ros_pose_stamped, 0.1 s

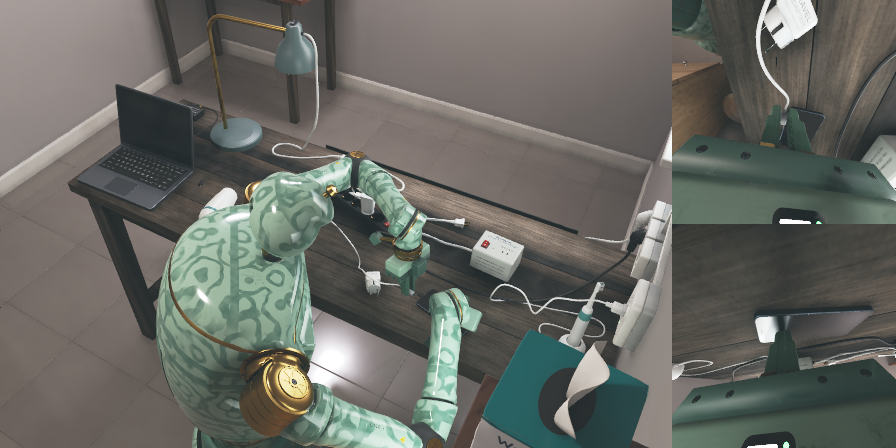R 544 67 844, 36 47 -81, -80 60 0, 0. L 428 141 883, 6 -7 -100, 79 61 0, 11. Base. Camera 147 -785 2029, 8 71 -70, 99 -13 -2
right_pose: {position: {x: 0.5442, y: 0.0675, z: 0.8439}, orientation: {x: -0.423, y: 0.851, z: 0.139, w: 0.279}}
right_gripper: {position: 0.0000}
left_pose: {position: {x: 0.4278, y: 0.1408, z: 0.8830}, orientation: {x: 0.440, y: 0.897, z: -0.019, w: 0.043}}
left_gripper: {position: 0.0108}
base: {forward: 0.0000, left: 0.0000, turn_left: 0.000}

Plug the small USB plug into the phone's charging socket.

right_pose: {position: {x: 0.5446, y: 0.0669, z: 0.8336}, orientation: {x: -0.423, y: 0.854, z: 0.136, w: 0.271}}
left_pose: {position: {x: 0.4322, y: 0.1449, z: 0.8821}, orientation: {x: 0.436, y: 0.899, z: -0.018, w: 0.040}}
left_gripper: {position: 0.0005}
base: {forward: -0.0001, left: 0.0001, turn_left: 0.000}
